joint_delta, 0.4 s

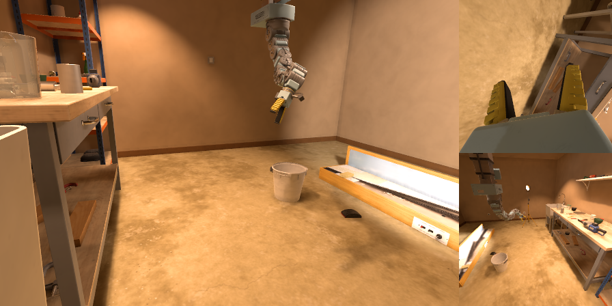R joints 3 15 11 15 -13 -29 -59, 742 -350 762, 19 -56 -81, 60 -58 55, 92. Torso joints 419. Base. Camera 1812 -982 929, -90 34 -27, 34 94 2

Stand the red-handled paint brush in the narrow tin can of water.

R554527515490532489579500
